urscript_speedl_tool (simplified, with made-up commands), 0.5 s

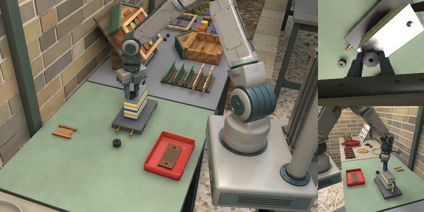R -72 797 1141, 0 100 0, 81 0 58, 31. Base. Camera 944, 3 60 80, 100 -5 0

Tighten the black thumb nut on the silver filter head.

speedl(in_tool([-0.001, 0.001, 0.003, 0.00, 0.00, 2.21]), a=5)
rq_move(255)
set_base([0.000, 0.000, 0.000])
